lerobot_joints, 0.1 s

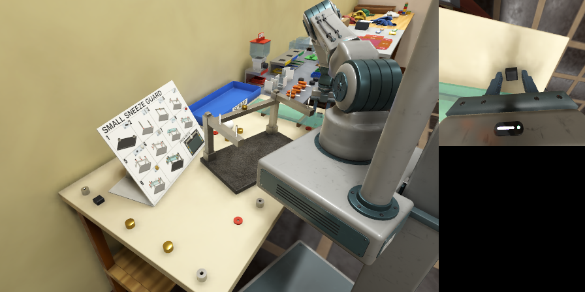R joints 36 74 -30 73 43 44 -22, 429 -493 19, 1 0 -100, -84 -54 0, 42. Torso joints 606. Base. Camera -186 611 630, 65 -51 -56, -63 -78 -2
{"j1.pos": 36.2, "j2.pos": 73.7, "j3.pos": -29.9, "j4.pos": 72.6, "j5.pos": 43.4, "j6.pos": 44.5, "j7.pos": -21.9, "grip.pos": 38, "t1.pos": 605.8, "forward.pos": 0.0, "left.pos": 0.0, "turn_left.pos": 0.0}

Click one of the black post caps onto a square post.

{"j1.pos": 36.2, "j2.pos": 73.7, "j3.pos": -30.0, "j4.pos": 72.6, "j5.pos": 43.4, "j6.pos": 44.5, "j7.pos": -21.9, "grip.pos": 2, "t1.pos": 605.8, "forward.pos": 0.0, "left.pos": 0.0, "turn_left.pos": 0.0}
